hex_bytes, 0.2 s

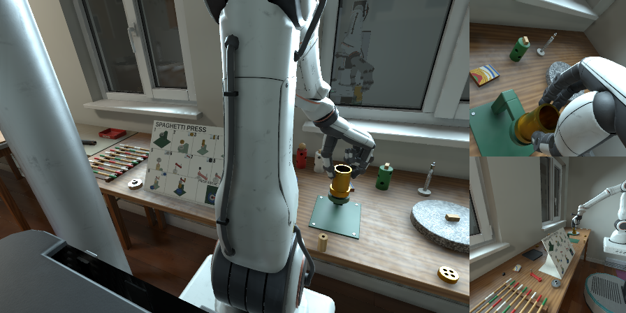R 296 410 648, 0 100 -2, 99 0 15, 41, tips 22 37 176, 34 100 178, 8 99 177, -14 58 85, -30 57 76. Base. Camera 1397, -3 46 89, 100 7 0

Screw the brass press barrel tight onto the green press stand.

80380980180E7EFC7ACE38008008008008008008008008008018057E97FD8077ED800800800
